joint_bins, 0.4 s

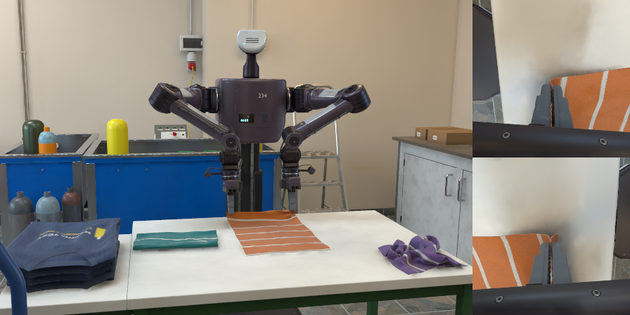R joints 97 32 -128 126 -57 -24 87, 349 -128 845, 18 0 -98, -98 0 -18, 2. L joints 96 29 -128 128 -59 -26 92, 329 117 845, 17 0 -98, 98 -1 17, 2. Torso joints 756. Base. Camera 2183 -396 1349, -98 15 -16, 15 99 0

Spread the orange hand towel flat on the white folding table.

122 125 130 109 131 152 114 0 111 129 127 132 126 87 132 0 127 128 128 128
